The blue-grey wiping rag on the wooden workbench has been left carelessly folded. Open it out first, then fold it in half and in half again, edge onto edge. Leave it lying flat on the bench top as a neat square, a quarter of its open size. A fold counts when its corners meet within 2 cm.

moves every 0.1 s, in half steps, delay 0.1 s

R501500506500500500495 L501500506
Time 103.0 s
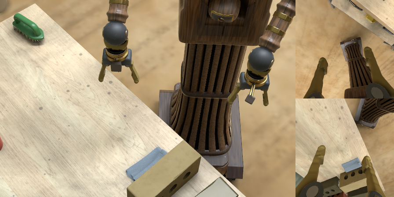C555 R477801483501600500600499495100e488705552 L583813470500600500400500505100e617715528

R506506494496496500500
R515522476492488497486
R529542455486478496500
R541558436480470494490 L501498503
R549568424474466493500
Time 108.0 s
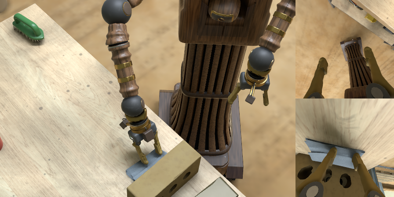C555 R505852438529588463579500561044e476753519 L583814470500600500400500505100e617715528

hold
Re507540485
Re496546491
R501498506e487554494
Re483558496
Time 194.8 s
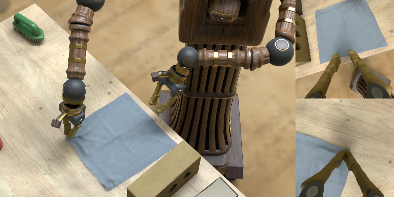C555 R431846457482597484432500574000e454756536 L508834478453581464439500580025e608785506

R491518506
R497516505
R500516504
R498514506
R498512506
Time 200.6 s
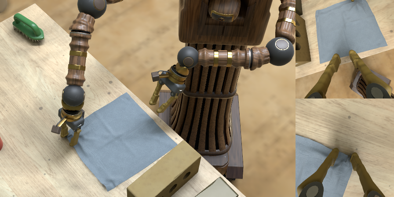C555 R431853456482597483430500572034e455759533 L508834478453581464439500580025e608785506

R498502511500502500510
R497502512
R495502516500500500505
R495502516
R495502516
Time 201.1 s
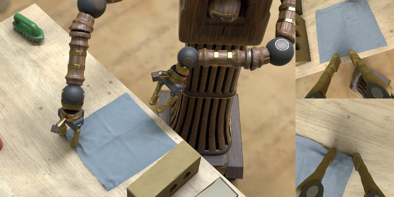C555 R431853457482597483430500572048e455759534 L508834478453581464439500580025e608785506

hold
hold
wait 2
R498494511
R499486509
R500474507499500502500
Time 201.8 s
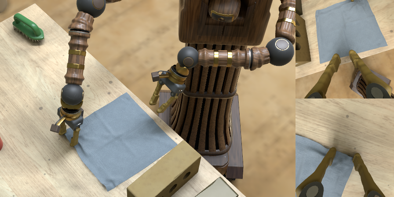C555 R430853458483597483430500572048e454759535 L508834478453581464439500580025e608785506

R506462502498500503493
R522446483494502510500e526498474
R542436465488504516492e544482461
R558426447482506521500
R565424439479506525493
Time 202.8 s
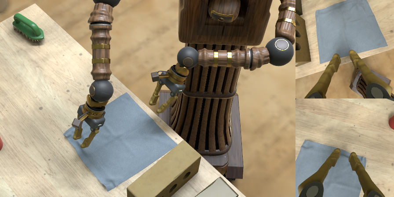C555 R448830440461586467435500576026e473740526 L508834478453581464439500580025e608785506

R515482491
hold
R502496504499500502500
hold
hold
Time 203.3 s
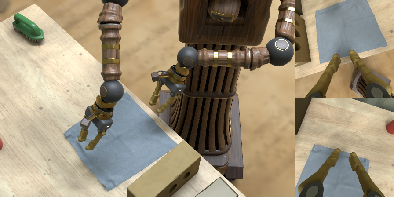C555 R450827437458584464435500576026e476739525 L508834478453581464439500580025e608785506

hold
R497514505 L495510504
R494534506500502500500 L489524502
R491556504 L480540501499502502500
R487570501499504502500 L474548500498504503500
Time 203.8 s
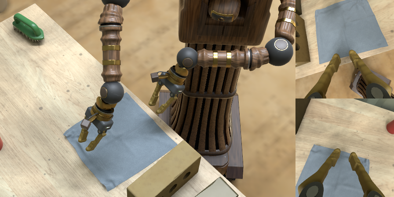C555 R450830437458584465436500576026e476742523 L506837478453581464440500580025e607786507

R487578501499504502500 L471552501e467542522
R489580502 L473554502496504502500e466542523
R492570502 L476548501e465542525
R493558503497502501500 L479540503e469530523
R497540505 L488532504499502502500
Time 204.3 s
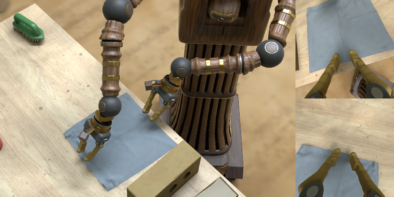C555 R447847435457584466437500578026e478754518 L500848476451579464441500581025e601793511

R500528507 L497524505
R503518507 L501520506
R505514508 L503514507
L501510506
hold
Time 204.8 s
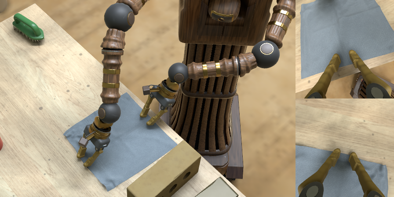C555 R446853435457583466438500579026e478758517 L499852476450579464442500582025e600795512

R503502507
hold
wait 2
R503504507500500500490 L504506505499500497490
R503506507500502500490 L504508505499502497490
R503506507500500500490 L502508504499500497490
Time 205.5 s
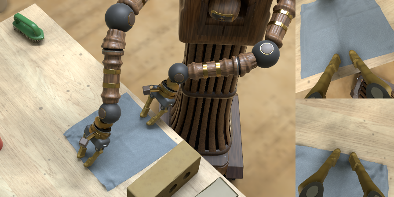C555 R446853435457583466438500579017e478758517 L499853477450579464442500582018e600795512

R505506508500498500492 L503508502501500498492
R505504508500498500494 L503508502501500498493
R505500508500500500500 L503502502
R503488507500500500495 L505490503500500500495
R503474507 L503476502
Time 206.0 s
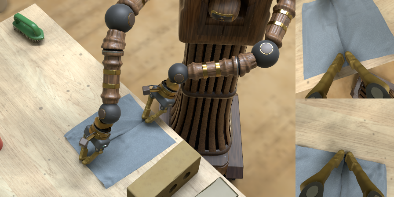C555 R446853435457583466438500579002e478758517 L499853477450579465443500582003e600795512

R502452508e496510500 L502454504500498500500
R504438509e494502501 L500440507
R504448509e496510500 L503450507
hold
hold
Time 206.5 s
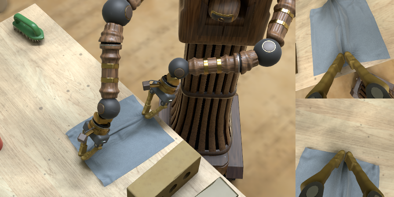C555 R446845435457584466438500579001e476752519 L499844477450579464442500581001e601790510

hold
hold
hold
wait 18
R503498507
R503512507
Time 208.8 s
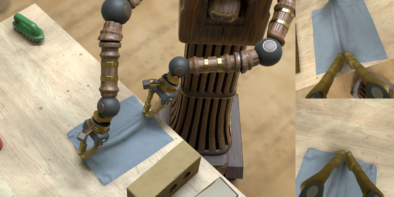C555 R446844435457584466438500579001e476752520 L499844476450579464442500581001e601790510

R505526508
R505538508
R505540508499500502510
R504530509499500502509
R501514510499500502517
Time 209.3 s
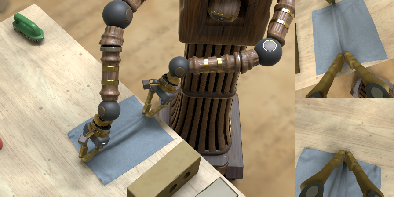C555 R446851435457584466438500579010e477757517 L499844476450579464442500581001e601790510

R499502513
R498494515
R498494515
hold
hold
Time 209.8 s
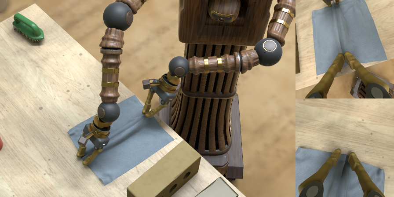C555 R445852437457584466438500579022e477757518 L499844476450579464442500581001e601790510

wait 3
R506496509
R509496513
R509500513
R507504512
R505504508
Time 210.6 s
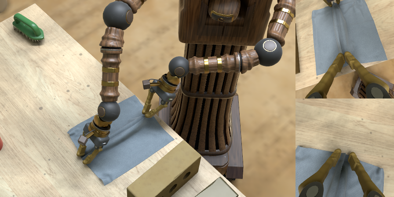C555 R446853437457584466438500579022e477756518 L499844476450579464442500581001e601790510

R503502507500498500500
hold
hold
hold
hold
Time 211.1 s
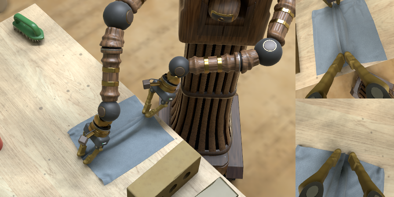C555 R446853437457584466438500578022e477756518 L499844476450579464442500581001e601790510

R505504508
R505504508499500502490
R505506508499500502490
R503506507500500500490
R502506508500500500494
R502506508500500500495
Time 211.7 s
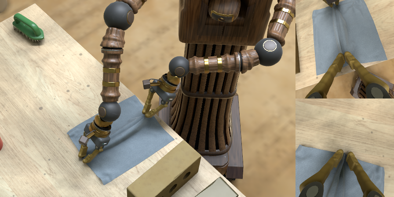C555 R446853437457584466438500579004e477757518 L499844476450579464442500581001e601790510

hold
R502502508
R502492508
R502476508
R502454508
R503438507
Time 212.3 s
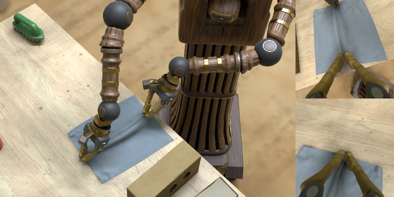C555 R446851437457584466438500579003e477754518 L499844476450579464442500581001e601790510

R505448508
R503470507
hold
hold
hold
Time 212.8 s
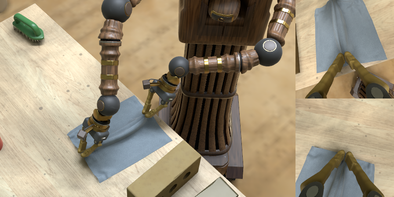C555 R446844437457584466438500579003e476750520 L499844476450579464442500581001e601790510

hold
R503512507
R503526507
R503538507
R501538506499498502507
R499528509497498501500
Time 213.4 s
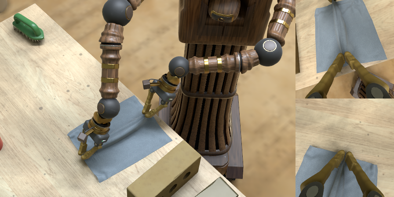C555 R446850437457584466438500579005e477754518 L499844476450579464442500581001e601790510

R500512512496500500513
R499500513495500497500
R499494516495500497500
R500496514e489534498
R501502513
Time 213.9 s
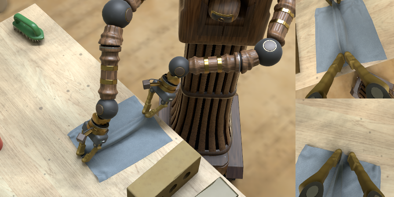C555 R445852439459584464438503578018e476754519 L499844476450579464442500581001e601790510

R502506508
R502508508
hold
R505506508
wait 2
R505506508498500499491
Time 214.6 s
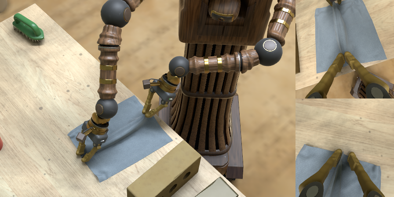C555 R445853439458583464438503579018e475755519 L499844476450579464442500581001e601790510

R505506508498500499491
R505508508498500499492
hold
R504506505500500500495
R504504505
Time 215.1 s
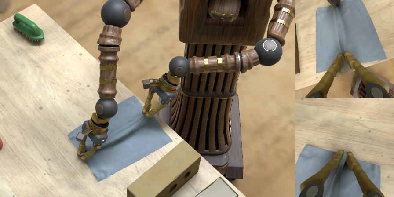C555 R445853439458583464438504579003e475755519 L499844477450579464442500581001e601790510

R503492507
R503478507500498500500 L502496504
R504456505501498503500 L501474503
R505432503502500504500 L504446500e497486498
R506406502505504503500 L509414494501506498500e503468492
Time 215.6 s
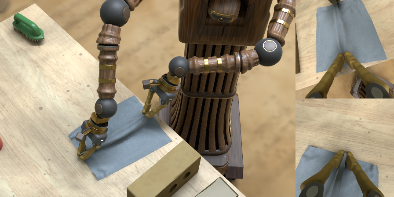C555 R445849439459584464438503578002e475751520 L499842476450579464442500581001e601788510

R506388502506512502500 L514394485502510497500e506456490
R506380506507518497500 L520384477503516495500e509446489
R504382512506524494500 L523384472502520494500e510446492
R498408522504528493500 L523410467495526490500e499458497
R493440529504534493500 L519440467485530486500e489474502
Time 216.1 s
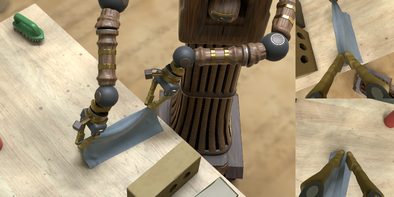C555 R445827439456586472447500585002e474741525 L502821471449581470450501586001e604776507

R487468535504536493500 L513468468479532482500
R485482538503538495500 L512484470475532479500
R485492542502538494500 L512492470474532478500
R485494545502538494500 L512496467474530478500
R486496548502538494500 L509496468470530481500
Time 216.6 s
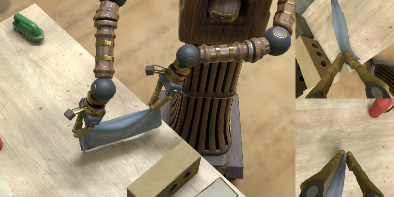C555 R443822445456588486471501596002e474739526 L505815463453583469472520594001e602771508

R488496549502536494500 L506498468467528481500
R492496550502536494500 L505498470466526483500
R494496551500534496500 L504496472465526485500e482510510
R497498550499534494500 L503498473462526485500e486516507
R498498551499534494500 L500500474462526485500
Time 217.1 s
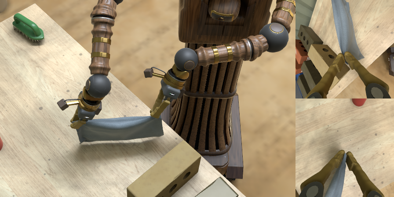C555 R441822454458591498496501600002e472738528 L506815456457580458495544590001e601770508

R501498550500534493500 L500500474462526485500
R505498551500534493500 L498498473463524488500
R508500550496536495500 L498500473462524492500
R513500551492536497500 L498500473461524499500
R515500550489538498500e500506496 L497500472460524503500e507534497
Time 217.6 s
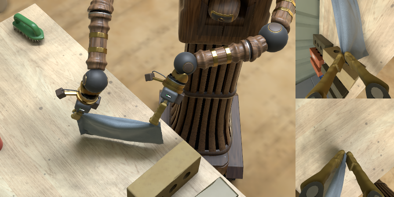C555 R441822463463593506521502598002e470734532 L505815448454571446515566574001e601770508

R520498551488538497500 L496500473460524503500e508538498
R523500550488538497500 L495502475460526503500
R523500550488538497500 L495502475460526503500
R525500549486538500500 L493502477461524506500
R531500548483540504500 L492504479464522508500
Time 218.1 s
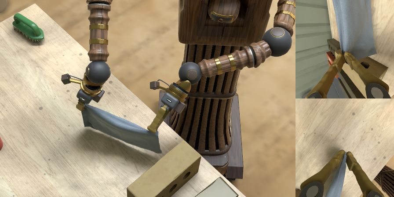C555 R445823473467594507547510588002e469729538 L503815441442552437524584548001e605775507

R534502548481540507500 L490508482467522510500
R535502546480538509500 L487508482471522512500
R532502542482534510500 L490508486474520512500
R527502536485528509500 L493508493479516510500
R517502525490518505500 L497508501
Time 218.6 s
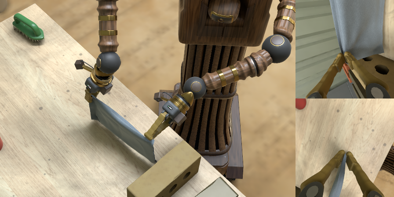C555 R452824481464593504567524570002e476720541 L500816435429533437523594524001e605785507

L500506507493504503500
hold
R500498504500502500500
hold
hold
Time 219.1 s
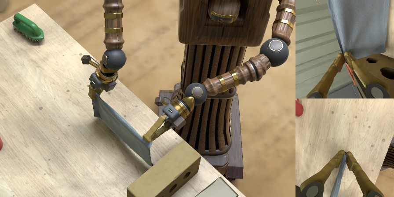C555 R454824483462593503571527565002e478719541 L499816434427528438521596518001e605787508

hold
R500498504
hold
L505504510
hold
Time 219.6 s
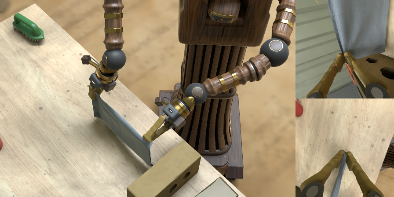C555 R454824483463593503571527565002e478719541 L499816434427528438521596518001e605787508

hold
hold
hold
hold
hold
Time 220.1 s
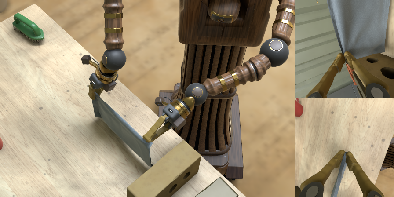C555 R454824483463593503571527565002e478719541 L499816434427528438521596518001e605787508

hold
hold
hold
hold
R506510509498500503500 L511518516504500498500
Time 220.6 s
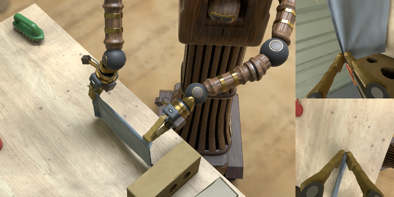C555 R454824483463593503571527565002e478719541 L499816434427528438521596518001e605787508

R514524516494500506500 L517532522505500496500
R525538528492500509500 L527550532507500493500
R535546534490500512500 L539560539509500489500
R542550541489500514500 L547566549511500486500
R546552546486498515500 L552566552515500484500
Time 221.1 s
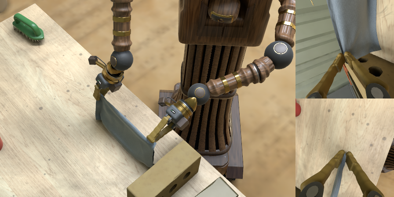C555 R459832488457590498570535563002e489718535 L504825439429534439525594523001e611790506

R546554546486498515500e626538429 L555570554516500482500
R545560548486500515500e643558425 L555572554519502481500
R540560545488500516500e644574431 L554574553521504478500
R535556546489502514500e619580443 L550570551527506477500
R532550547489502514500e579574458 L549568550529508473500
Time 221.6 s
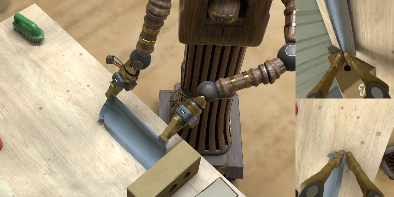C555 R468843496447584491565547560002e522727523 L515839448433551446538586534001e620787504

R530548543486500515500e524558466 L548566552531508474500e489448495
R529544540485500512500 L545560552532510476500e481450497
R528538534487500509500 L544550550533510478500e479454499
R525526528490500508500 L539536544528510482500
R520518525e512536481 L530522538522510488500
